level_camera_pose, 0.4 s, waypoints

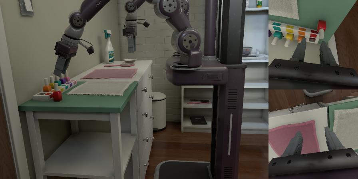R -17 124 1357, 0 100 0, -16 0 -99, 60. L -312 167 989, -43 90 7, -15 1 -99, 38. Base. Camera 1086, -1 25 97, 100 4 0
R496531589500600500484500401060 L422542497457590507485501401038 B500500500

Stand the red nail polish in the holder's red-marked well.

L422546492458591506486500401038
